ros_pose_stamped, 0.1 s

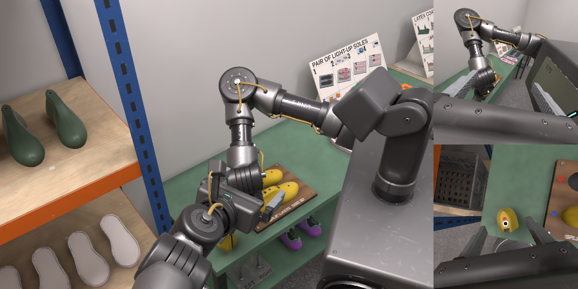R 443 -118 88, 37 -6 -93, -16 -99 0, 79. L 297 43 475, -10 -94 -33, -99 14 -9, 110. Base. Camera 97 550 1019, 36 -69 -62, -91 -41 -8
right_pose: {position: {x: 0.4426, y: -0.1184, z: 0.0877}, orientation: {x: 0.979, y: -0.077, z: 0.190, w: 0.015}}
right_gripper: {position: 0.0794}
left_pose: {position: {x: 0.2974, y: 0.0428, z: 0.4747}, orientation: {x: 0.518, y: -0.631, z: 0.406, w: 0.412}}
left_gripper: {position: 0.1100}
base: {forward: 0.0000, left: 0.0000, turn_left: 0.000}

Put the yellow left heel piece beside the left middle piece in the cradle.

right_pose: {position: {x: 0.4463, y: -0.1195, z: 0.0499}, orientation: {x: 0.979, y: -0.076, z: 0.190, w: 0.015}}
left_pose: {position: {x: 0.2978, y: 0.0426, z: 0.4746}, orientation: {x: 0.518, y: -0.631, z: 0.406, w: 0.412}}
base: {forward: 0.0001, left: 0.0000, turn_left: 0.000}
